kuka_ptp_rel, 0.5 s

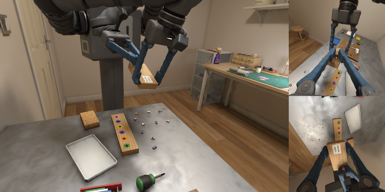R joints 100 22 -95 67 -126 144 5, 555 -158 264, -35 -9 -93, -22 -96 17, 59. L joints 126 -19 -113 109 -158 114 -78, 488 -149 310, 93 6 -36, 9 -99 7, 8. Camera 913 -455 413, -71 57 -41, 61 79 4

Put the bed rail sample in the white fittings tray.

R: GRIP(47.7)
L: PTP_REL {A1 0.01, A2 -0.11, A3 -0.08, A4 0.03, A5 0.02, A6 0.01, A7 0.16}
L: GRIP(19.5)
